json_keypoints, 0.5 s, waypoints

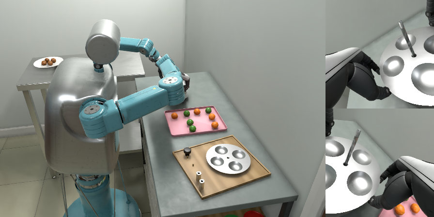R 502 204 88, -3 12 -99, 96 27 1, 22, tips 14 21 124, 15 72 125, 6 43 73. L 458 374 87, 3 -11 -99, -97 -24 -1, 22, tips 14 -22 124, 14 -73 125, 6 -44 72. Base. Camera 211 -1045 793, 13 83 -54, 99 -16 -2
{"right": {"points": [506.0, 189.0, 207.0, 482.2, 198.0, 87.8, 522.6, 209.5, 88.0], "thumb": [13.5, 20.8, 124.1], "index": [15.0, 72.2, 124.7], "middle": [6.4, 43.4, 72.6]}, "left": {"points": [453.8, 386.7, 206.7, 437.6, 368.6, 87.4, 478.0, 378.7, 87.6], "thumb": [13.7, -21.8, 124.3], "index": [14.4, -73.3, 125.2], "middle": [6.2, -43.7, 72.1]}, "base": [0.0, 0.0, 0.000]}

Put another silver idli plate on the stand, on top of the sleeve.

{"right": {"points": [505.6, 188.2, 197.1, 482.5, 197.6, 78.0, 521.6, 208.9, 78.2], "thumb": [15.3, 21.4, 124.8], "index": [15.4, 71.5, 124.6], "middle": [6.4, 43.3, 73.1]}, "left": {"points": [452.2, 386.4, 196.9, 437.0, 368.3, 77.6, 475.9, 377.9, 77.9], "thumb": [15.2, -22.7, 124.3], "index": [15.6, -71.3, 124.8], "middle": [6.1, -43.8, 72.0]}, "base": [-0.1, 0.0, 0.000]}
